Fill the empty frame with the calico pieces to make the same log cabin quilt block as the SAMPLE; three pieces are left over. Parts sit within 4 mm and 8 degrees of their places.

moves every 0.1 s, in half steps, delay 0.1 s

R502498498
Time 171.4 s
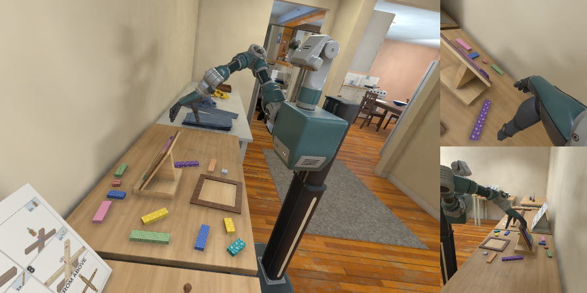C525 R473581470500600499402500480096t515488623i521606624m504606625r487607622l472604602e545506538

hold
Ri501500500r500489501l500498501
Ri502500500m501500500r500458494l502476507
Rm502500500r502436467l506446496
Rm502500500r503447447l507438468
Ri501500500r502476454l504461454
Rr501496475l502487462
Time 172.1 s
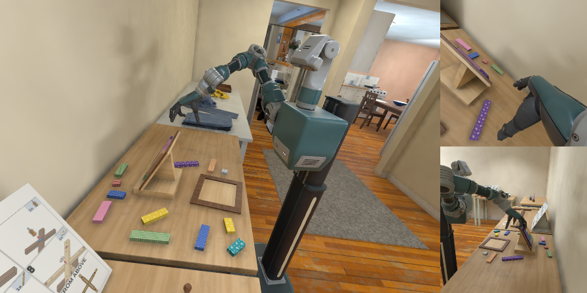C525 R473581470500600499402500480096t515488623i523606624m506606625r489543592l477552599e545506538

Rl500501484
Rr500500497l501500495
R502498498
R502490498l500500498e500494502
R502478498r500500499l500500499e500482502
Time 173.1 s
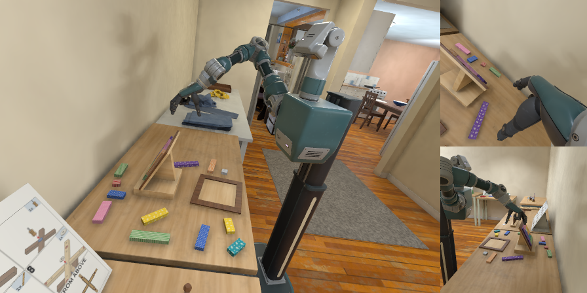C525 R473571470500600499402500480096t515488623i524605624m506606625r490540566l478539560e545497538

R502458498e502464502
R502464498e500466504
R502460498e500464504
R502458498e501462504
R502458498e501462504
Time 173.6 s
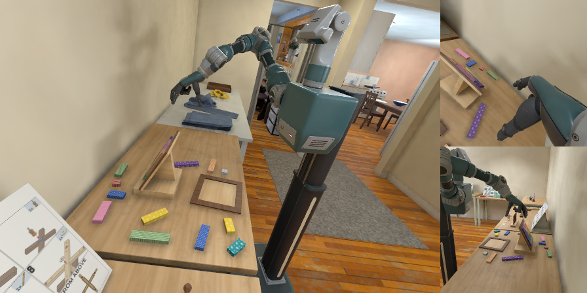C525 R473559470500600499402500480096t515488623i524605624m506606625r490540566l478539560e546487538

R504458499e501462504
R504460499e500462504
R502458498e500460502
R502456496e500460502
R502454496e502460502
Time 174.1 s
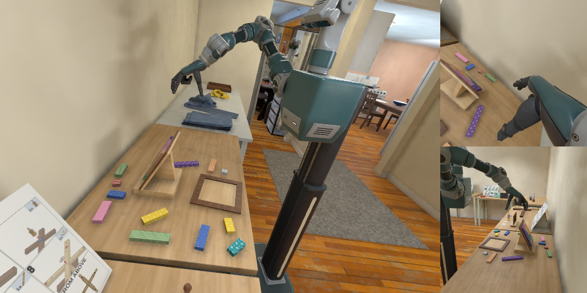C525 R473548470500600499402500480096t515488623i524605624m506606625r490540566l478539560e546475538

R502458498e501464504
R502460498e501464504
R504462499e500464504
R504458499e500462504
R502456498e500460504
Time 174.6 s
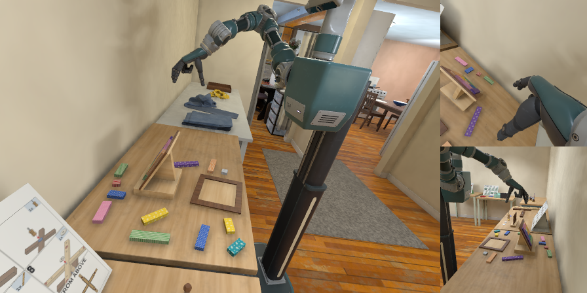C525 R473537470500600499402500480096t515488623i524605624m506606625r490540566l478539560e546464538

R502454496e500460502
R502456496e500462502
R502458498e502462502
R504462499e500464504
R504468499e498464504
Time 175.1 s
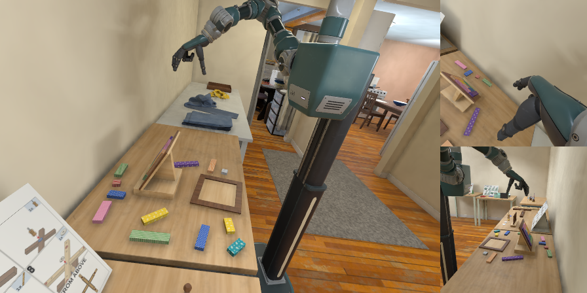C525 R473525470500600499402500480096t515488623i524605624m506606625r490540566l478539560e546453538

R502476498e496472503
R502486498e498486502
Re501500504
hold
hold
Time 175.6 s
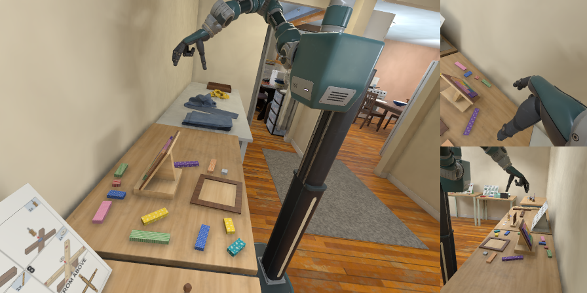C525 R473521470500600499402500480096t515488623i524605624m506606625r490540566l478539560e545446538

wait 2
B500500502
B502500509
B504500521
R501500496 B507501534
B509501545
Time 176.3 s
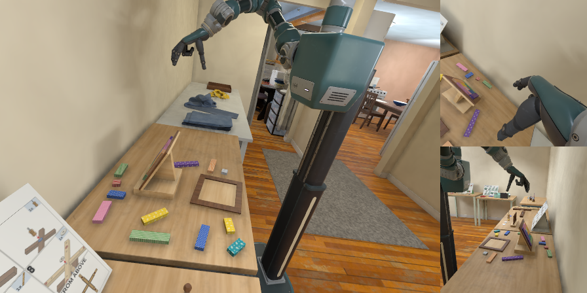C525 R472521467500600499403500477096t515488623i524605624m506606625r490540566l478539560e541446536

B511501553
B512501561
B513501568
B514502574
B515502577
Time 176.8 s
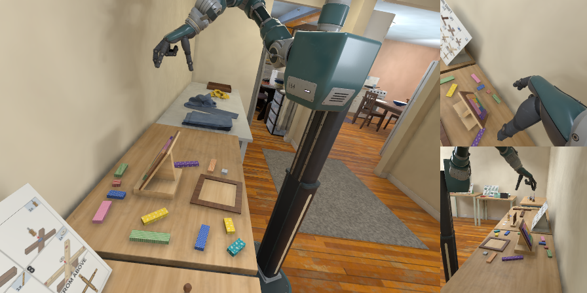C525 R463521437500600499409500458096t515488623i524605624m506606625r490540566l478539560e517446520

B515502578
B515502578
B515502576
B514502572
B512501566
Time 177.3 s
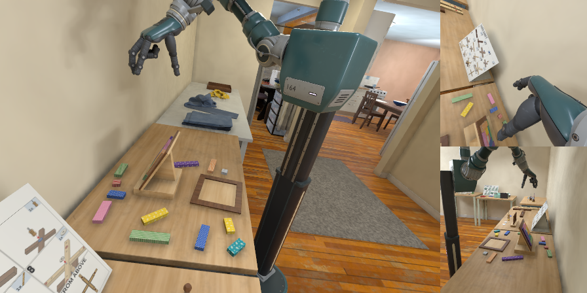C525 R462521395500600500425500434096t515488623i524605624m506606625r490540566l478539560e490446490

B511501559
B510501550
B508501540
B506500530
B503500519
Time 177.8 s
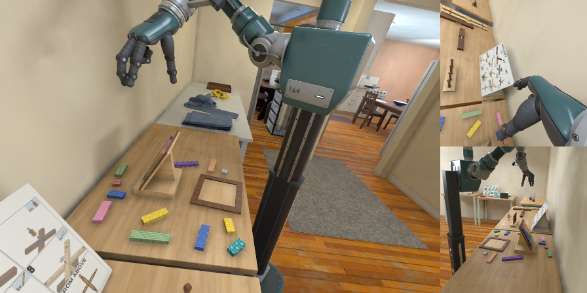C525 R469521365500600500441500419096t515488623i524605624m506606625r490540566l478539560e476446464

hold
hold
hold
hold
hold
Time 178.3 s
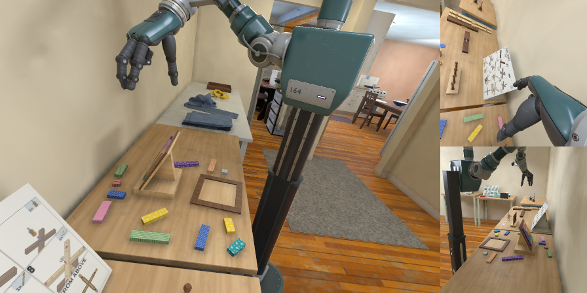C525 R471521362500600499443500418096t515488623i524605624m506606625r490540566l478539560e475446460

R498506507500504500500t500503501i500494501m500497500
R489510522500508500500t500509501i500488501m500491500
R472512535500514500500t500512501i500486501m500488500
R455512543500520500500t500511500i500488500m500488500
R434506548501526502500t500511500i500489500m500488500
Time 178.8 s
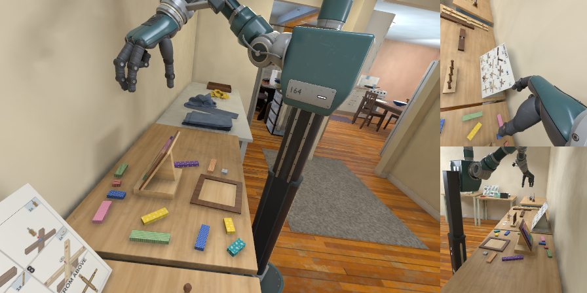C525 R467523365501600499439500421085t515496624i524594626m506598625r490540566l478539560e474449464

R419498549501528502500t500513500i500489500m500488500
R414492549501530502500t500514500i500489500m500488500
R412494550501532502500t500512500i500495500m500488500
R420506557501532502500t500504500i500495500m500495500
R430522563501532502500t500503500m500495500e503530536
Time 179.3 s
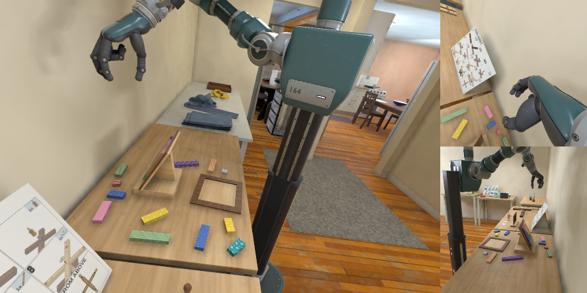C525 R445523378501600499420500440050t515514624i524578626m506580625r490540566l478539560e474457475

R449542571501532502500t500498500i500499500m500499500e506528536
R470558575501530502500t500504500i500498500m500497500r500500499e510524535
R493570572501530502500t500501500i500499500m500499500r500501500e511516530
R508576568501532502500t500504500i500497500m500498500e509508521
R520580563501532502500t500501500i500500499m501500500
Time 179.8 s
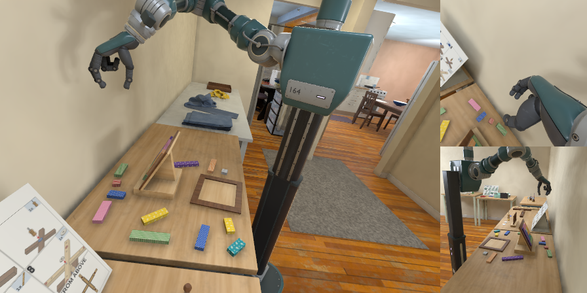C525 R433536397500600499406500465043t515518624i524575626m506575625r490540566l478539560e476463484

R525582560501530502500i500501500
R528582560501530502500i500501500
R529580559501530502500
R529570549503528500500m499500500r500499500
R527558540502524499500
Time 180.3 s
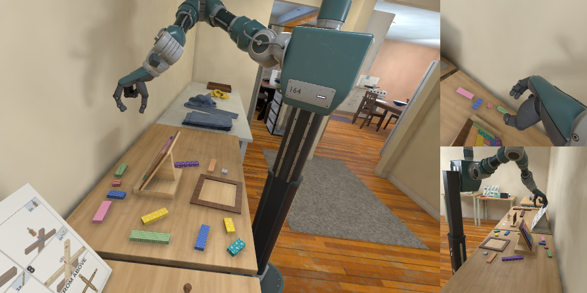C525 R438558414499600500400499493042t515519624i524575625m507575625r490541566l478539560e476467486

R521544529500516500500
R515528519500510500500
R509512508
R504502502501502502500
R503500500
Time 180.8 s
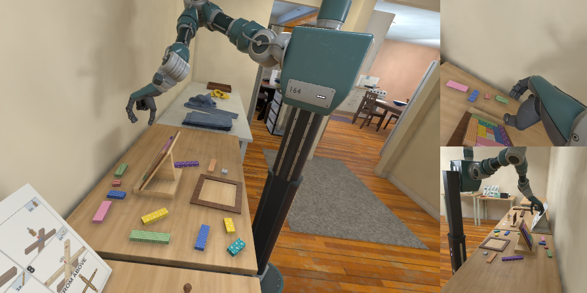C525 R442568420500600500400500507042t515519624i524575625m506575625r490540566l478539560e474472486

hold
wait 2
R506498501
hold
R506498501
hold
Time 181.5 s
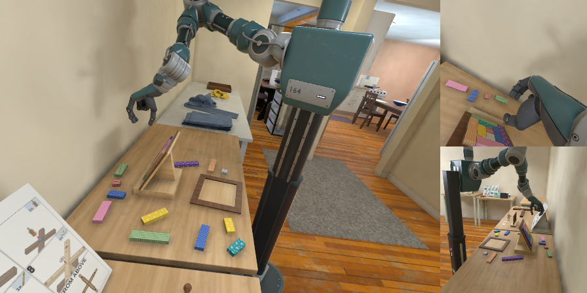C525 R443568420500600500400500508042t515519624i524575625m506575625r490540566l478539560e474472486

hold
hold
R497510500
R492524499500498500500
R485542497500494500500
R476556496500492500500
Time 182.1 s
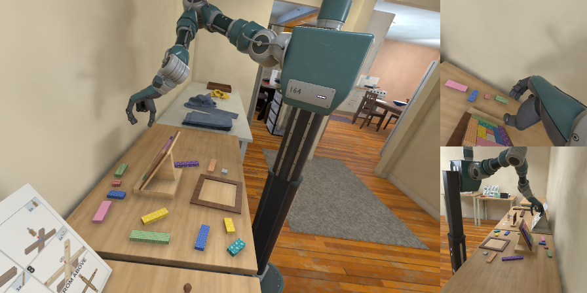C525 R442571420500600500400500507042t515519624i524575625m506575625r490540566l478539560e473474486

R469574494500490500500
R464586493500488500500
R462590494500488500500
R462590494500488500500
R465590495498488501500
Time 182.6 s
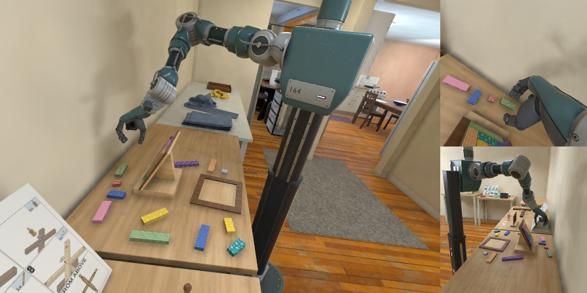C525 R432591419501600500400501498042t515519624i524575625m506575625r490540566l478539560e469492485

R464590493498488501500
R464592493498488501500
R465590495498488501500
R475580497500490503500
R485568497501492502500
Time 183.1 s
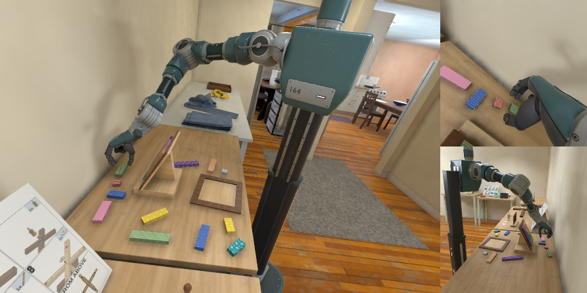C525 R421616417501600500401501486042t515519624i524575625m506575625r490540566l478539560e469515481

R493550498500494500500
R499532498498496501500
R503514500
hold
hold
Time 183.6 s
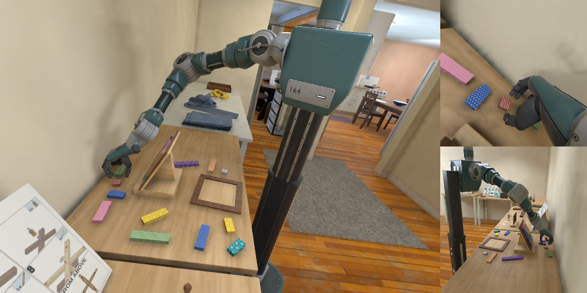C525 R419629417501600500402501481042t515519624i524575625m506575625r490540566l478539560e471525478

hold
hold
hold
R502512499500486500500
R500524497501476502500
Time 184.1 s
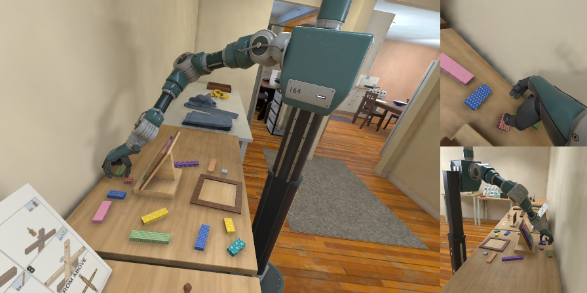C525 R419629417501600500402501482042t515519624i524575625m506575625r490540566l478539560e471526478

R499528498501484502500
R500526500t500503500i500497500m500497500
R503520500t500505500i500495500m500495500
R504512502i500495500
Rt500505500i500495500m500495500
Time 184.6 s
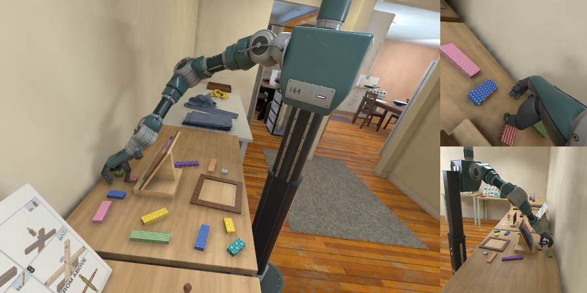C525 R418636416500600501404500471037t515521624i524573625m506573625r490540566l478539560e472530477

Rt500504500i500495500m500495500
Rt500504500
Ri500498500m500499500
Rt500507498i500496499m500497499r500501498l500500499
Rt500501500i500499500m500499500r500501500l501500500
